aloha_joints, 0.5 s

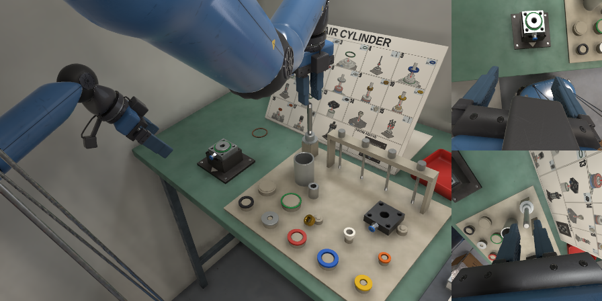R joints -18 40 54 0 -94 130, 631 -39 987, 0 0 -100, 93 -38 0, 26. L joints 10 -30 126 17 -71 -35, 353 203 955, 46 -19 -86, -39 -92 0, 94. Torso joints 819. Base. Camera -8 -416 1431, 53 58 -61, 64 -75 -15
[0.181, -0.518, 2.199, 0.294, -1.242, -0.611, 1.00, -0.310, 0.694, 0.938, 0.001, -1.636, 2.268, 0.27, 0.819, 0.000, 0.000, 0.000]

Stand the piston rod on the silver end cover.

[0.181, -0.517, 2.199, 0.294, -1.242, -0.610, 1.00, -0.311, 0.747, 0.641, 0.001, -1.390, 2.268, 0.27, 0.819, 0.000, 0.000, 0.000]
